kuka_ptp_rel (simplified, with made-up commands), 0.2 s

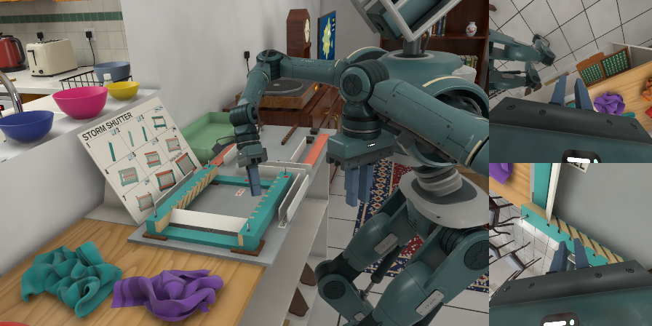R joints 97 35 -110 107 -72 51 -129, 409 -31 98, -8 45 -89, 19 -87 -46, 15. L joints 111 90 -80 137 -66 110 -14, 256 330 254, 0 0 -100, 91 41 0, 18. Torso joints 306. Base. Camera 492 990 616, -5 -92 -39, -100 8 -5

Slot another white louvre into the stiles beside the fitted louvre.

R: PTP_REL {A1 2.07, A2 -1.72, A3 -0.95, A4 3.87, A5 -1.86, A6 6.11, A7 -6.46}
L: PTP_REL {A1 -0.18, A2 0.14, A3 -0.17, A4 0.17, A5 -0.27, A6 -0.24, A7 -0.07}
SET_torso({t1 1.7})
